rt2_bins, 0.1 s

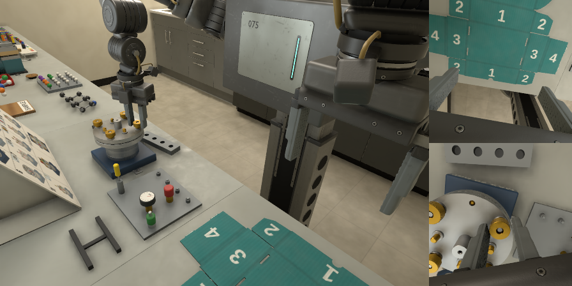R 406 -239 138, 0 0 -100, -50 87 0, 31. L 424 346 323, 0 0 -100, 0 -100 0, 110. Base. Camera 697 438 517, -56 -63 -53, -76 65 3

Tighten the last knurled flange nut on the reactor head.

0 128 128 128 128 128 151 164 128 128 128 128 128 128 0 128 128 128
